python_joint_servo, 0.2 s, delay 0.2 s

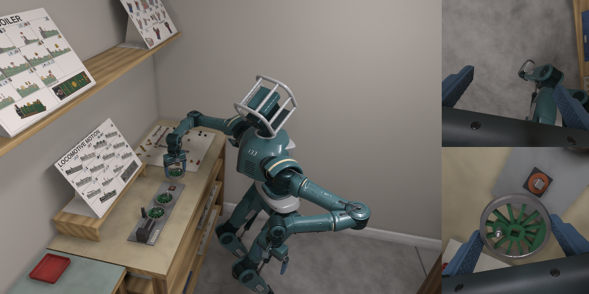R joints 79 57 -77 114 -94 96 135, 415 -242 72, -1 0 -100, 98 18 -1, 90. L joints 90 122 -100 141 -98 84 -135, 189 420 33, 0 0 -100, 42 -91 0, 110. Torso joints 356. Base. Camera 695 1104 1107, -31 -78 -54, -93 36 2
right.servo_j([1.381, 0.994, -1.343, 1.986, -1.632, 1.679, 2.364])
right.gripper.move(0.090)
left.servo_j([1.575, 2.131, -1.751, 2.468, -1.711, 1.462, -2.361])
left.gripper.move(0.110)
torso.move(0.356)
base.move(0.000, 0.000, 0.000)

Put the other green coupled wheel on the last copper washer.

right.servo_j([1.383, 0.798, -1.355, 1.835, -1.675, 1.685, 2.627])
right.gripper.move(0.076)
left.servo_j([1.575, 2.132, -1.752, 2.468, -1.711, 1.461, -2.362])
